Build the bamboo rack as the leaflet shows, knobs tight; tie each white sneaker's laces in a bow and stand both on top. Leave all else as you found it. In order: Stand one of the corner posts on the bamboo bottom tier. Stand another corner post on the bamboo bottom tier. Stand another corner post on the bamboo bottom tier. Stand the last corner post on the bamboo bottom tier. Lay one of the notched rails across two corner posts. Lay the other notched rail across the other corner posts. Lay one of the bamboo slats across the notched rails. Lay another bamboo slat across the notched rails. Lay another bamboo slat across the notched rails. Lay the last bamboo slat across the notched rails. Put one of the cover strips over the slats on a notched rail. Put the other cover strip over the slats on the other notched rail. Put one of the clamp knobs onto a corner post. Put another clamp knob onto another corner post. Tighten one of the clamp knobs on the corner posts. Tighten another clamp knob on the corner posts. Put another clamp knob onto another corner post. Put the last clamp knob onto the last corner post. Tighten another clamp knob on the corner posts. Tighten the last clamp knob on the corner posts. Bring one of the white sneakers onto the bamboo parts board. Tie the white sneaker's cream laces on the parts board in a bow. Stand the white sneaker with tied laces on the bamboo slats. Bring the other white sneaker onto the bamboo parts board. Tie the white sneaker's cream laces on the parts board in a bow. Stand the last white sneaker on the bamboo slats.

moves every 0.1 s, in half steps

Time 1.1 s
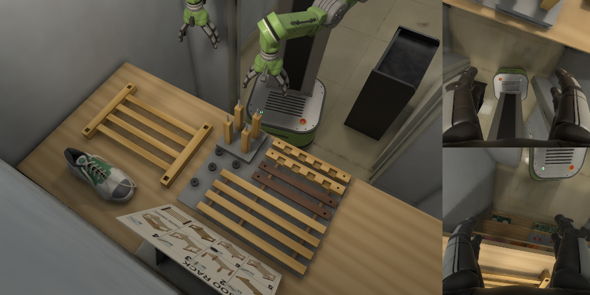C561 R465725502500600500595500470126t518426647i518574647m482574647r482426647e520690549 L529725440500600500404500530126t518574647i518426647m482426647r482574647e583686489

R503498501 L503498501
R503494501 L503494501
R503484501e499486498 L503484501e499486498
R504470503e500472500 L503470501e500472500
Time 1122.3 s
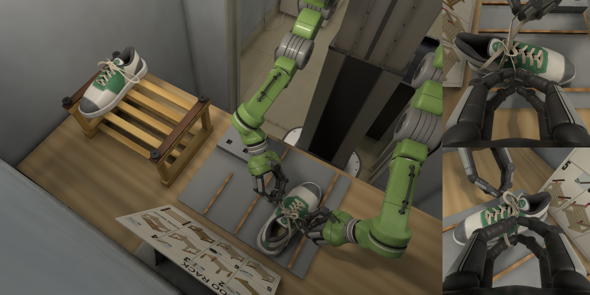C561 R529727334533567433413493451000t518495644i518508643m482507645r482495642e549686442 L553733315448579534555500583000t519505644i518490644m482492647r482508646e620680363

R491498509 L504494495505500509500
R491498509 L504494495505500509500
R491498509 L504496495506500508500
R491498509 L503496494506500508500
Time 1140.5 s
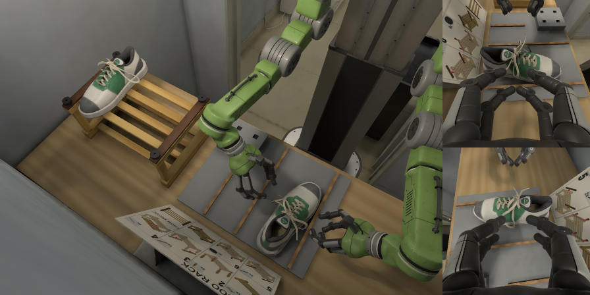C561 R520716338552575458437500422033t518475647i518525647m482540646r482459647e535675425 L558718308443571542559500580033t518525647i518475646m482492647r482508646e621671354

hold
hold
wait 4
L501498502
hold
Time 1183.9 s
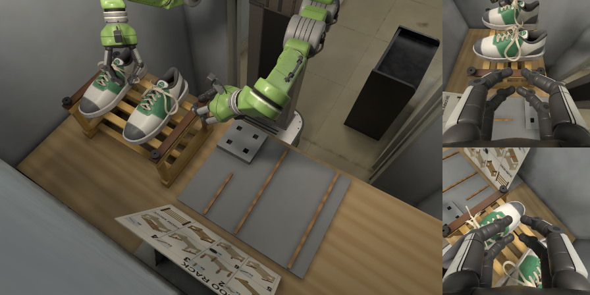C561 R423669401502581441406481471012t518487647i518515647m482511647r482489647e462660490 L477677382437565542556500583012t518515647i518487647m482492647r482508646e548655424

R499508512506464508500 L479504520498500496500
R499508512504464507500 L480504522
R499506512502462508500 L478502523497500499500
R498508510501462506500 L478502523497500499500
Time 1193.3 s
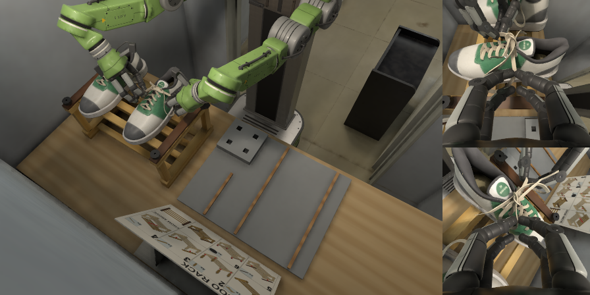C561 R428688403548583471510462408000t518494644i518510644m482511647r482489647e448654478 L456691398441571539555500583000t518503643i518491644m482492647r482508646e540663433

hold
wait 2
Lt500512504i500493503
hold
hold
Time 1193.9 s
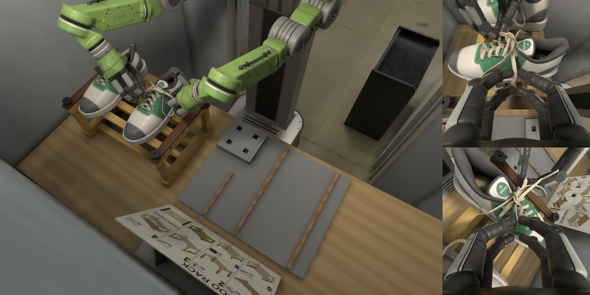C561 R428688403548583471510462408000t518494644i518510644m482511647r482489647e448654478 L456691398441571539555500583008t518511646i518487646m482492647r482508646e540663433

hold
hold
hold
hold
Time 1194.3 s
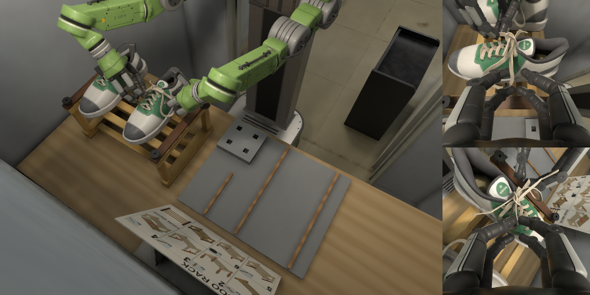C561 R428688403548583471510462408000t518494644i518510644m482511647r482489647e448654478 L456691398441571539555500583014t518515647i518484647m482492647r482508646e540663433

hold
hold
L503498505501490502500
L504498507501478502500
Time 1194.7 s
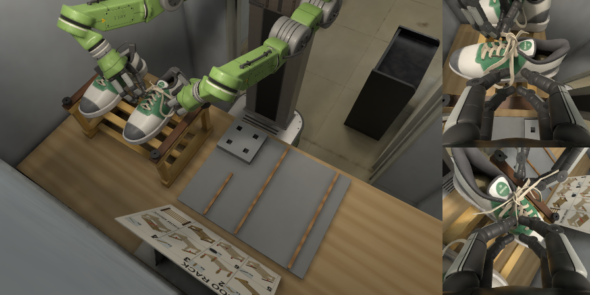C561 R428688403548583471510462408000t518494644i518510644m482511647r482489647e448654478 L456691398439570536551500586015t518515647i518484647m482492647r482508646e541664433

L504500507502474504500
L502498508500474504500t500500499
L502500508500474504500
L502500508501472502500
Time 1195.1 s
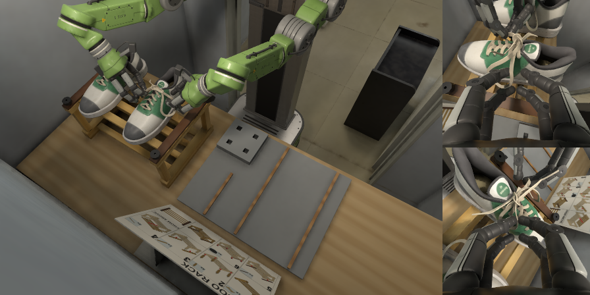C561 R428688403548583471510462408000t518494644i518510644m482511647r482489647e448654478 L456691399432569524534500594014t518514646i518484647m482492647r482508646e546668440

L501500506501472502500
L501500506500474504500
L502500508500474504500
L504500507501476502500
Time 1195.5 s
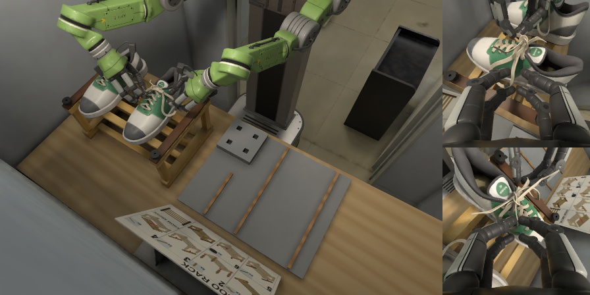C561 R428688403548583471510462408000t518494644i518510644m482511647r482489647e447654478 L455691400427567511514500599015t518515646i518484647m482492647r482508646e550672447

L503500505501484502500
hold
hold
hold
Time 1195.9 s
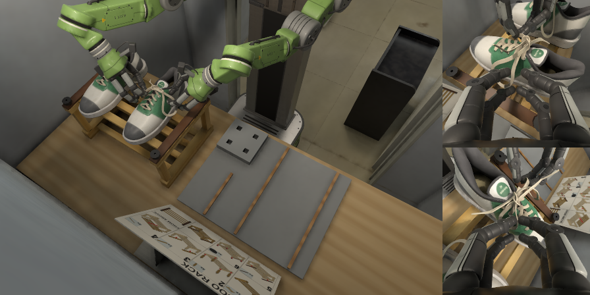C561 R428688403548583471510462408000t518494644i518510644m482511647r482489647e447654478 L455691400426567507510500600015t518515646i518484647m482492647r482508646e552673450

hold
hold
hold
Lt500488498i500513497
Lt500481493i500517493
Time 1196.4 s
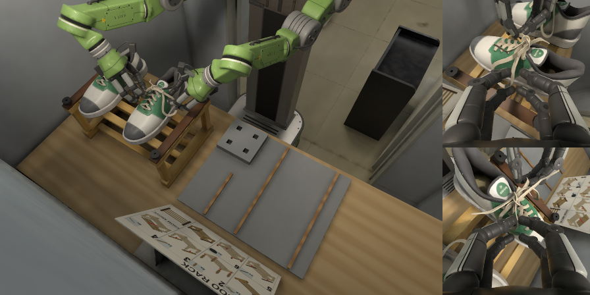C561 R428688403548583471510462408000t518494644i518510644m482511647r482489647e448654478 L455691400426567507510500600002t518508645i518490645m482492647r482508646e552673450

L503498501i500516493
Li500511493
hold
hold
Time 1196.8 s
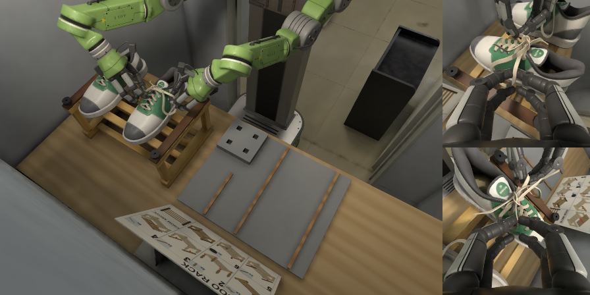C561 R428688403548583471510462408000t518494644i518510644m482511647r482489647e448654478 L455691400426567507510500600000t518503643i518492644m482492647r482508646e552673450

hold
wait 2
Lt500509503i500494503
Lt500512503i500492503
hold
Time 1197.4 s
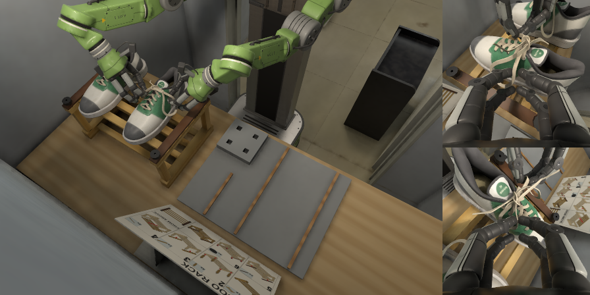C561 R428688403548583471510462408000t518494644i518510644m482511647r482489647e448654478 L455691400426567507510500600009t518512646i518487646m482492647r482508646e552673450

hold
hold
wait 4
L507506501
L514514497
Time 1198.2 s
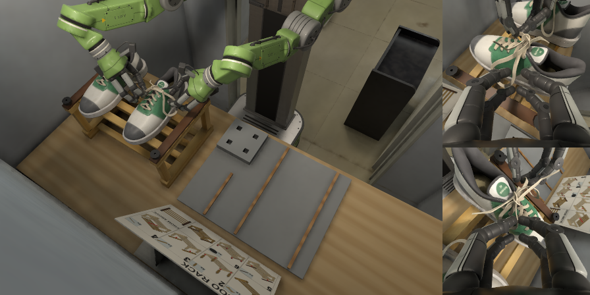C561 R428688403548583471510462408000t518494644i518510644m482511647r482489647e448654478 L456692400426567507510500600015t518515646i518484646m482492647r482508646e552673450

L516516496
L516514496
hold
L504504500
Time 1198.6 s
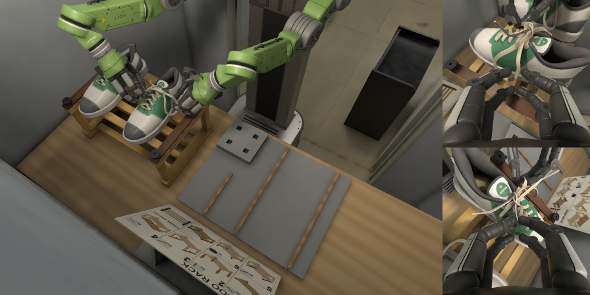C561 R428688403548583471510462408000t518494644i518510644m482511647r482489647e448654478 L458695399426567507510500600015t518515646i518484646m482492647r482508646e554674451

L503500501
hold
hold
hold
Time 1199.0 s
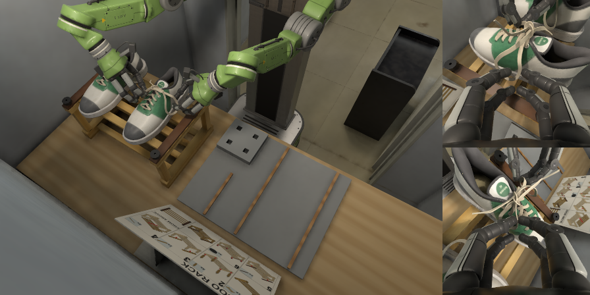C561 R428688403548583471510462408000t518494644i518510644m482511647r482489647e448654478 L459695399426567507510500600015t518515646i518484646m482492647r482508646e554674451

L499500507e502490504
L498502510e501492506
Le500496504
hold
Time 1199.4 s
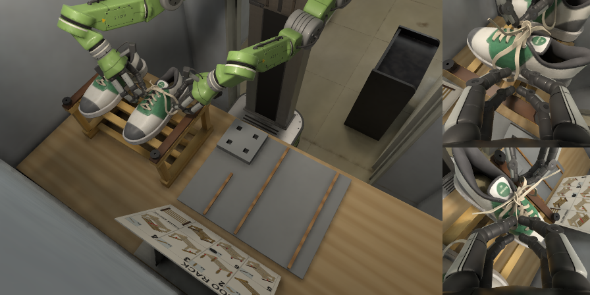C561 R428688403548583471510462408000t518494644i518510644m482511647r482489647e448654478 L458695400426567507510500600015t518515646i518484646m482492647r482508646e554673451

L501498502
hold
Lt500491499i500510499
Lt500481493i500517493
Li500517493
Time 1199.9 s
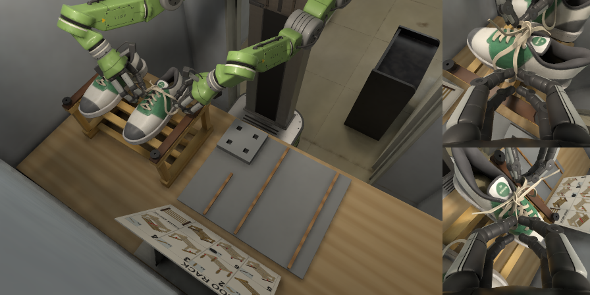C561 R428688403548583471510462408000t518494644i518510644m482511647r482489647e448653478 L458695400426567507510500600000t518506645i518491645m482492647r482508646e554673451

Li500512493
Lt500492496
Li500512493
hold
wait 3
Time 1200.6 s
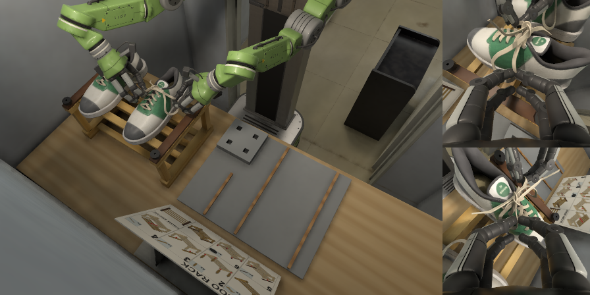C561 R428688403548583471510462408000t518494644i518510644m482511647r482489647e448653478 L458695400426567507510500600000t518503643i518492644m482492647r482508646e554673451

R500498509504510498500 L504490495500512500500
R499496516508520494500 L508480489500524500500
R498496517510524493500 L508476485500528500500
R499496516510524493500 L506476486500528500500
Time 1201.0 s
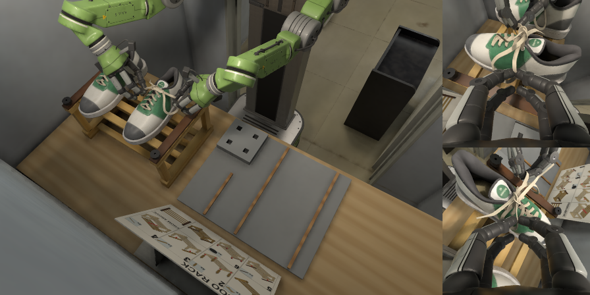C561 R427687405547582469498466406000t518494644i518510644m482511647r482489647e448653480 L459692398428567517523500597000t518503643i518492644m482492647r482508646e551670446

R499496516512526492500 L504476487500528500500
R500496518512526492500 L504476487500526500500
R500496518510524493500 L503484492500518500500
R502496517510524493500
